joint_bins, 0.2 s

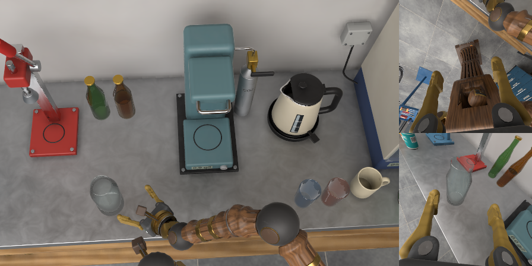R joints 122 11 26 93 30 36 -48, 680 -157 184, 86 2 -51, 3 -100 0, 100. L joints 155 -11 40 64 -9 -89 41, 430 -30 444, 0 0 -100, 0 -100 0, 100. Torso joints 470. Camera 302 20 1510, 27 -32 -91, -75 -66 1

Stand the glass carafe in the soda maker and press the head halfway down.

115 124 131 115 118 134 132 255 128 128 128 128 128 128 128 255 128
